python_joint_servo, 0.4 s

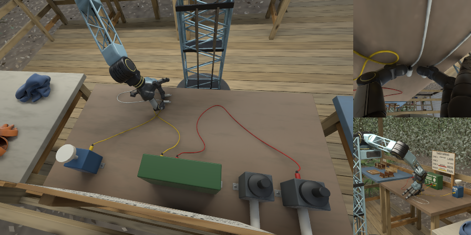R joints 80 97 52 105 -79 51 -171, 488 -185 7, -10 42 -90, -99 -12 5, 19, tips 0 -23 158, 30 122 159, 0 20 159, -30 124 157. Torso joints 812. Camera 967 37 698, -48 -17 -86, -13 98 -13
arm.servo_j([1.388, 1.691, 0.907, 1.841, -1.370, 0.886, -2.983])
arm.gripper.move(0.019)
arm.move_thumb(0.000, -0.023, 0.158)
arm.move_index(0.030, 0.122, 0.159)
arm.move_middle(0.000, 0.020, 0.159)
arm.move_ring(-0.030, 0.124, 0.157)
torso.move(0.812)

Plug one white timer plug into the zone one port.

arm.servo_j([1.389, 1.691, 0.906, 1.842, -1.374, 0.883, -2.981])
arm.gripper.move(0.009)
arm.move_thumb(0.000, -0.016, 0.158)
arm.move_index(0.030, 0.125, 0.156)
arm.move_middle(0.000, 0.015, 0.160)
